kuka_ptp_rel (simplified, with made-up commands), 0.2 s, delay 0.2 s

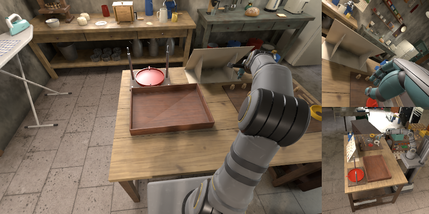R joints 32 19 1 87 1 24 4, 556 -283 313, 22 -6 -97, 80 -56 21, 15, tips 13 25 105, 18 54 105, 4 53 105. Torso joints 571. Base. Head -6 49. Camera 17 150 741, 66 -7 -75, -10 -99 0

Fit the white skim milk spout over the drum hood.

PTP_REL {A1 7.99, A2 3.80, A3 4.18, A4 -1.19, A5 5.08, A6 -1.84, A7 -9.55}
GRIP(15.6)
